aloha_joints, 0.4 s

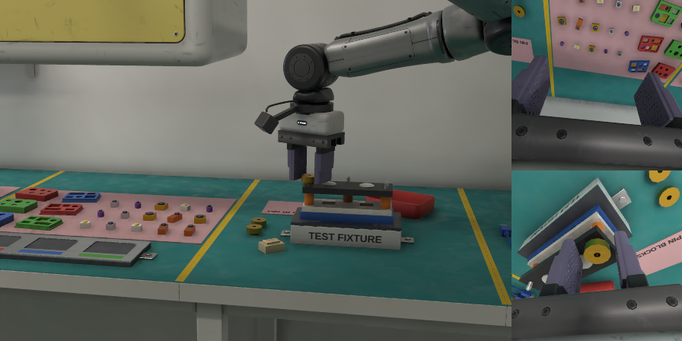R joints 69 43 -96 110 69 -76 97, 448 -183 112, 0 0 -100, 45 89 0, 37. L joints 81 34 -82 116 85 -96 80, 448 107 295, 0 0 -100, 0 100 0, 94. Torso joints 402. Base. Camera -658 -294 369, 96 18 -22, 18 -98 0
[1.422, 0.602, -1.425, 2.019, 1.487, -1.679, 1.404, 1.00, 1.209, 0.753, -1.680, 1.915, 1.197, -1.332, 1.689, 0.40, 0.402, 0.000, 0.000, 0.000]

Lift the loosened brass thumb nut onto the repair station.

[1.422, 0.602, -1.425, 2.019, 1.486, -1.678, 1.404, 1.00, 1.116, 0.758, -1.561, 1.917, 1.157, -1.399, 2.573, 0.16, 0.402, 0.000, 0.000, 0.000]
